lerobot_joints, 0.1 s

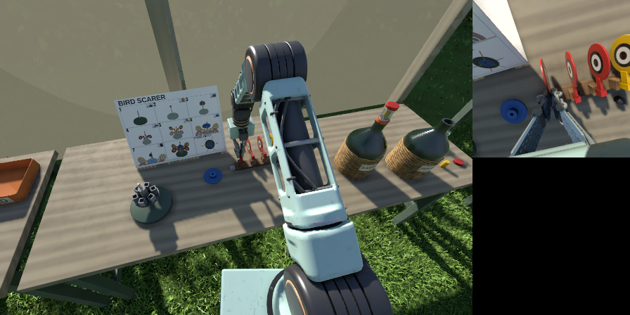R joints -12 57 -2 80 3 43 -5, 601 115 66, 0 1 -100, 24 -97 -1, 5. Torso joints 440. Base. Camera -3 135 771, 63 0 -77, -1 -100 0
{"j1.pos": -12.2, "j2.pos": 57.2, "j3.pos": -1.8, "j4.pos": 80.4, "j5.pos": 3.1, "j6.pos": 42.6, "j7.pos": -4.8, "grip.pos": 3, "t1.pos": 440.2, "forward.pos": 0.0, "left.pos": 0.0, "turn_left.pos": 0.0}

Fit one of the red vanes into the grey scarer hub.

{"j1.pos": -12.3, "j2.pos": 55.3, "j3.pos": -1.8, "j4.pos": 81.0, "j5.pos": 3.0, "j6.pos": 43.8, "j7.pos": -4.7, "grip.pos": 0, "t1.pos": 440.3, "forward.pos": 0.0, "left.pos": 0.0, "turn_left.pos": 0.0}
